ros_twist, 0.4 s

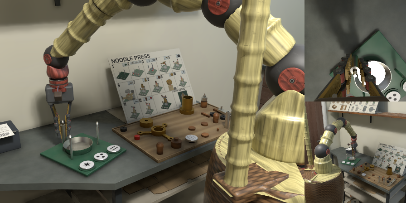R 639 435 863, 0 0 -100, -15 -99 0, 16. Base. Camera -429 566 1372, 85 -39 -35, -41 -91 1

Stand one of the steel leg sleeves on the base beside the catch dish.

twist: {linear: {x: -0.002, y: 0.001, z: -0.002}, angular: {x: 0.00, y: 0.00, z: 0.00}}
gripper: {position: 0.040}
cmd_vel: {linear: {x: 0.000, y: 0.000}, angular: {z: 0.000}}
